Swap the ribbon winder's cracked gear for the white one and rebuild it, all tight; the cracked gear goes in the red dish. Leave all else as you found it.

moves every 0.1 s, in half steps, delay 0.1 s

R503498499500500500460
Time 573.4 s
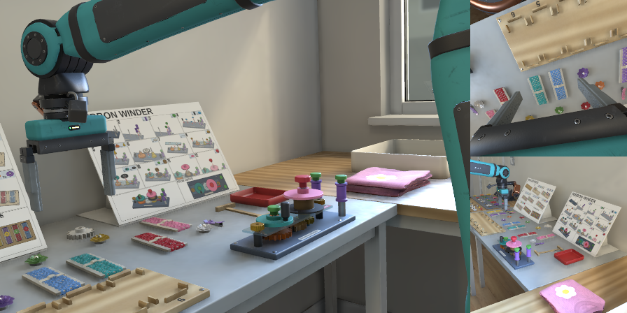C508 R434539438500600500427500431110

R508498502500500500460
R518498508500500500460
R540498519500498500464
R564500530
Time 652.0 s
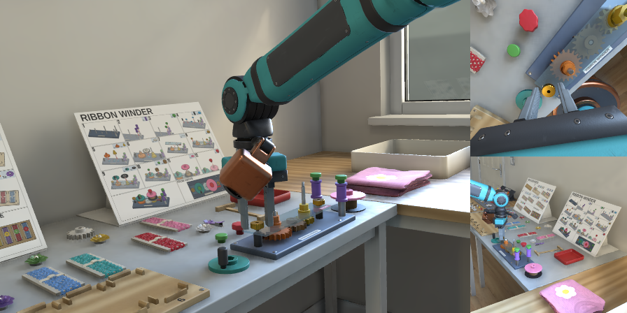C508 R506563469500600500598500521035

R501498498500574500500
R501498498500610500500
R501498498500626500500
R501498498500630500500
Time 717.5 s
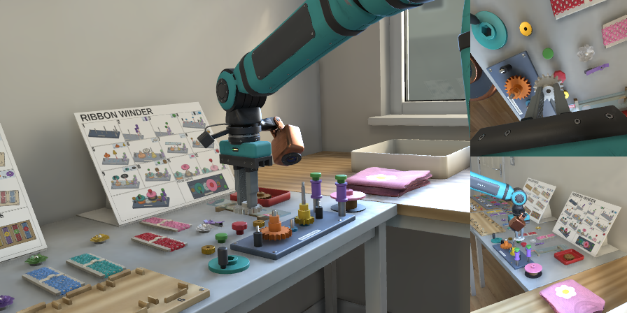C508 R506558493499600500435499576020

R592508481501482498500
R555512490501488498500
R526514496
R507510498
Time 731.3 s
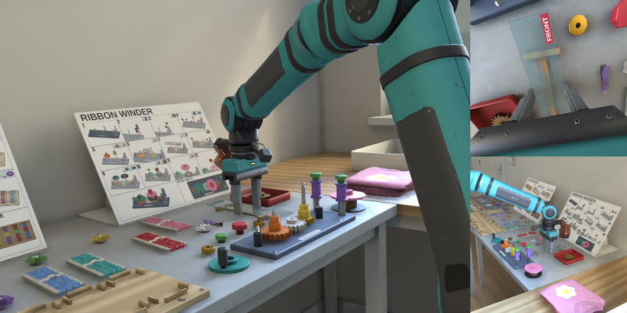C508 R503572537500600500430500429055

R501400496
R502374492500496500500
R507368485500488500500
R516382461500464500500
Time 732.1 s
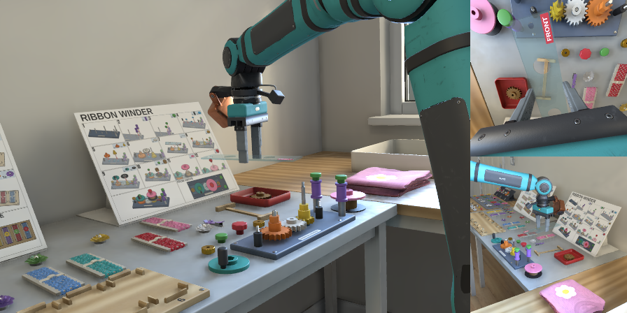C508 R507540527500600501457501410055

R548482385498390499500
R548482385499390497500
R550486388500392500500
R545504397500400500500
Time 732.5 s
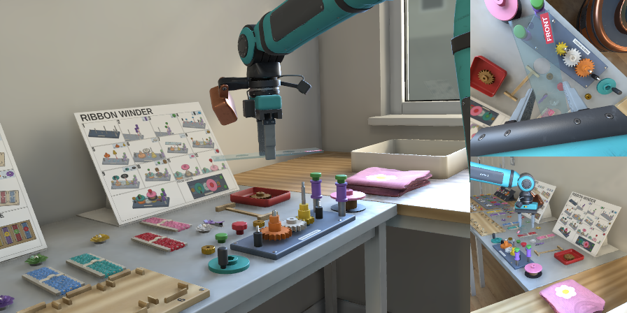C508 R517536505500600501531501405055

R539530409498412499500
R528564437499438497500
R516588463498464499500
R507600485500486500500
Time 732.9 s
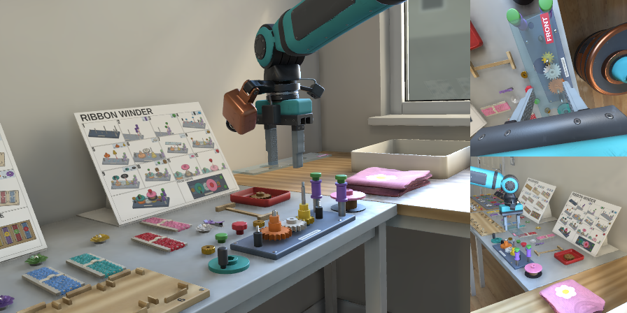C508 R523540491500600501570500429055

R502596494
R501572498
R501548498
R501522498
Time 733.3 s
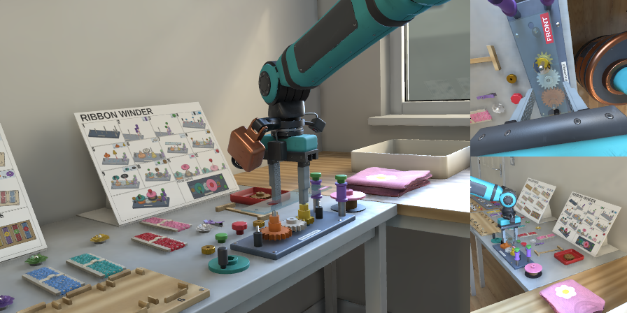C508 R524559489500600500575500434055

hold
hold
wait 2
R501498498
R500502500
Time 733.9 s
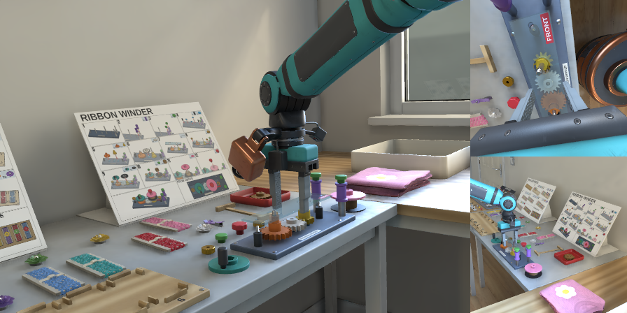C508 R524561489500600501575500434055

R500506500
R500508500
R501510498
R501510498
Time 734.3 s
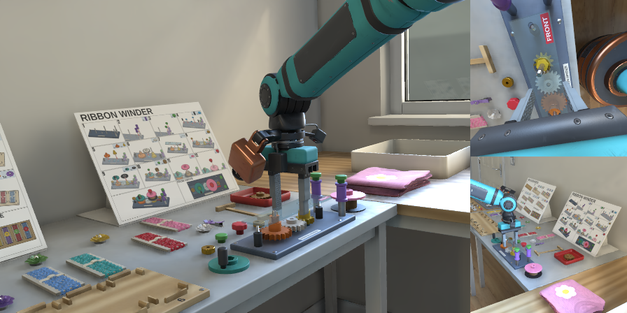C508 R524562489500600500575500433055

R501510498
R501510498
R501510498
R501510498
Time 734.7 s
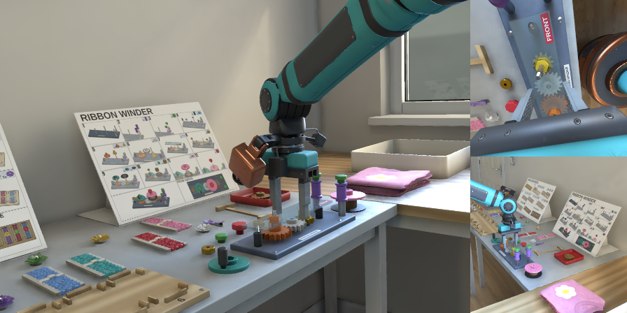C508 R524565489500600501575500433055

R501510498
hold
R501502498
hold
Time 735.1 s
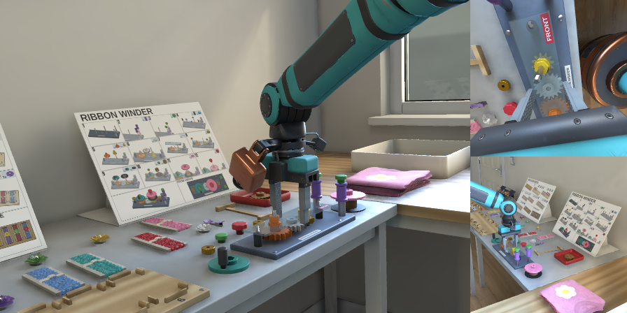C508 R524566489500600500575500433055

hold
R501500498501500498515
hold
hold
hold
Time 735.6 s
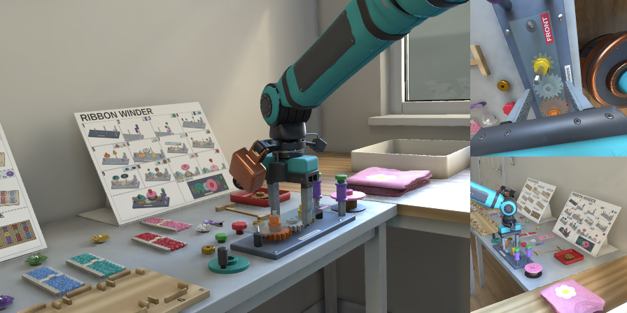C508 R524567489500600500575500433070

R501492498
R501482498
R499464502
R494446506
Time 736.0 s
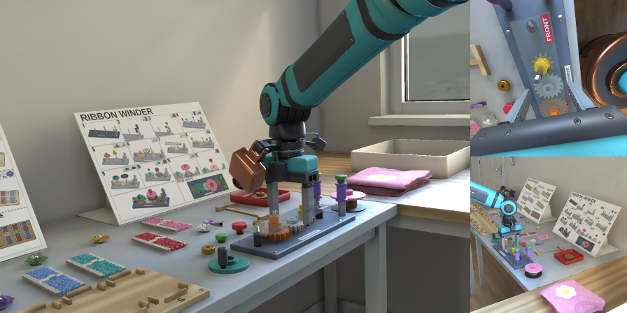C508 R524566489500600500575500433070

R483444522500502500500
R467458540500504500500
R451484562500506500465
R438506579500508500500
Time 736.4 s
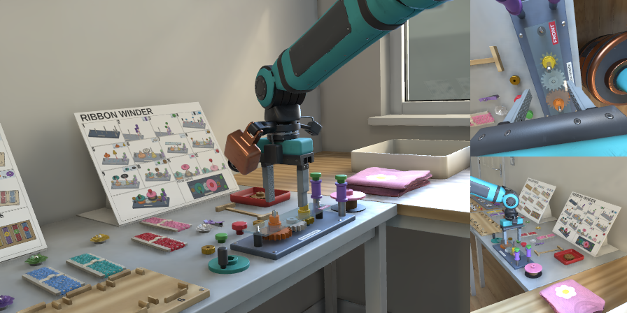C508 R520557494500600500574500432070

R438526579500508500500
R449544564
R468550540
R483542520501502503500
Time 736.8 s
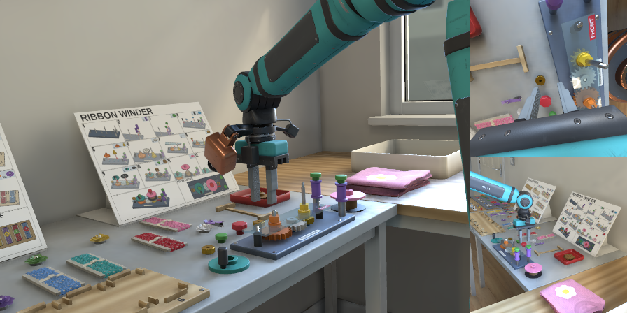C508 R510562507501600500571499429035

R494526505
R498512499
hold
hold
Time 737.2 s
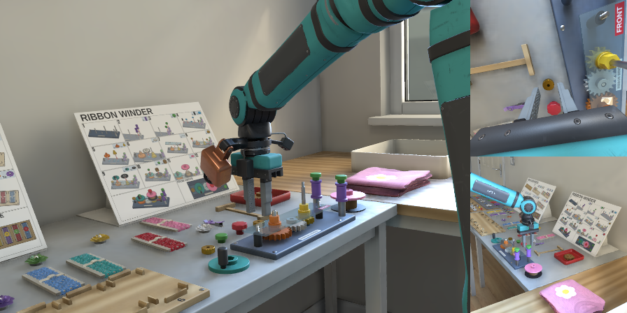C508 R508567509500600500570500429035

hold
R501510498
R501522498
R501530498
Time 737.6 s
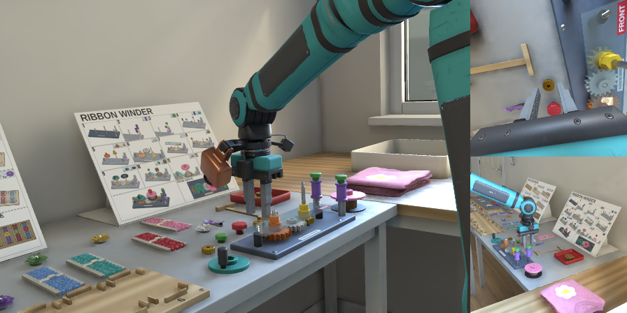C508 R508569509500600500570500429035

R501530498
R501520498
R501508498
hold
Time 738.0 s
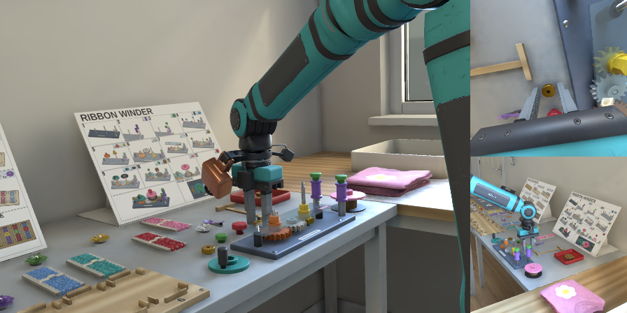C508 R508574509500600500570500429035

R501496498500500500465
hold
hold
hold
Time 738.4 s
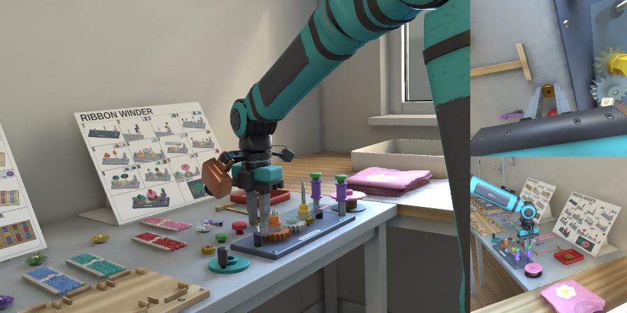C508 R508574509500600500570500429022

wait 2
R501486498
R503470497
R511446497500504500500
R528428496501510498500
R559428498501522498500
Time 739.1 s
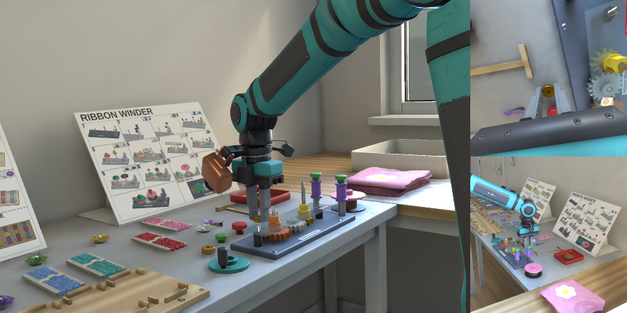C508 R509570509500600500570500429022

R593438498500534500500
R620456498500544500500
R630470499500548500500
R616486498501542498500
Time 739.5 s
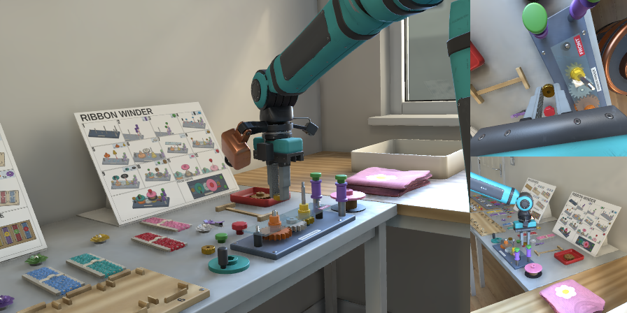C508 R526558509499600500553500415022

R591500497501534498500
R556514496501520498500
R526520498
R509514499
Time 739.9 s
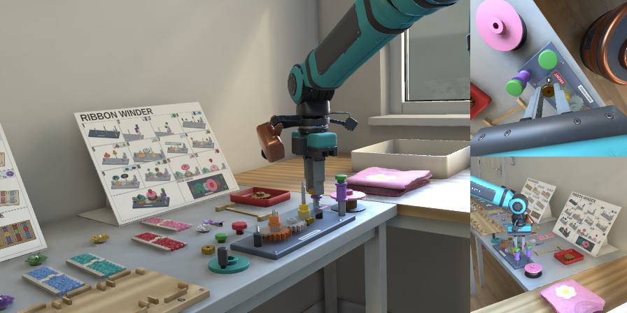C508 R541559509500600500536500407022

hold
hold
hold
R499498497
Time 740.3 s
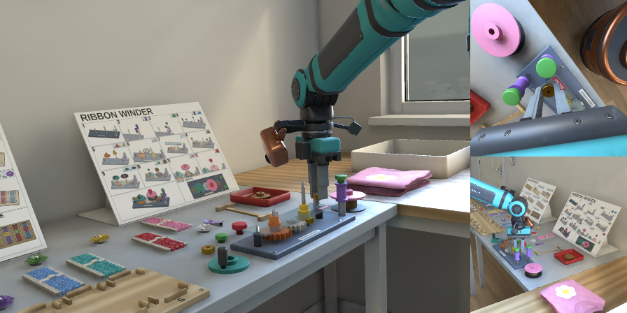C508 R541560509500600500535500406022

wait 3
R499498497
hold
hold
R501498498
R501500496
R501504496
R499508496
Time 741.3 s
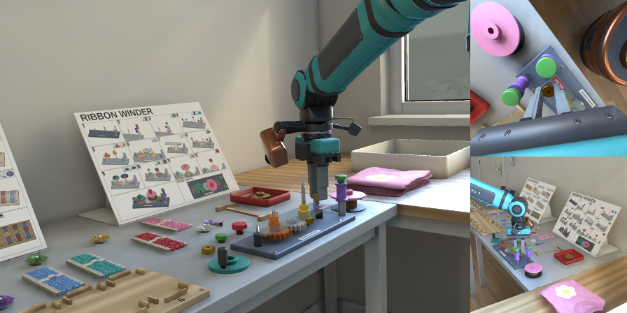C508 R541561509500600500535500406022

R499510497
R499508497
hold
hold
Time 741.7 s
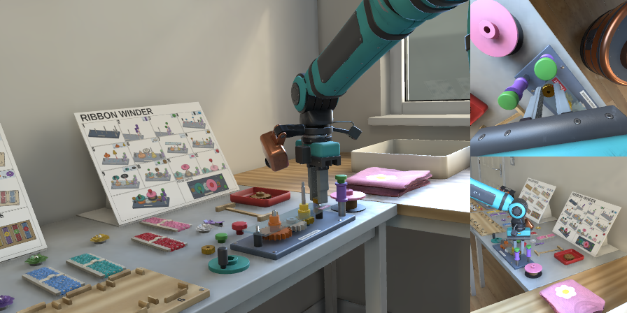C508 R541562509500600500535500406022

R501500498500546500500
R501500498500594500500
R501500498500628500500
R499500497502634501500
